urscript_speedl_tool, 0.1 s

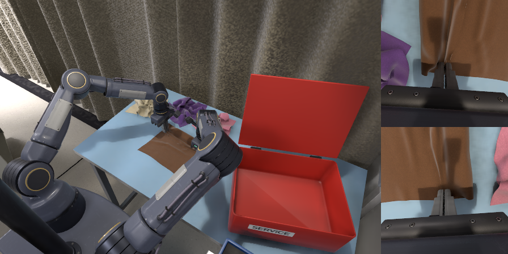R 48 848 670, -6 99 9, 62 -3 78, 1. L -121 848 807, 5 100 0, -62 3 -78, 2. Base. Camera 868, 0 72 70, 100 0 0

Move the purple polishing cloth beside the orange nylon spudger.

speedl(in_tool([0.000, 0.000, 0.000, 0.00, 0.00, 0.00]), a=5) # right
rq_move(220) # right
speedl(in_tool([0.000, 0.000, 0.000, 0.00, 0.00, 0.00]), a=5) # left
rq_move(220) # left
set_base([0.000, 0.000, 0.00])
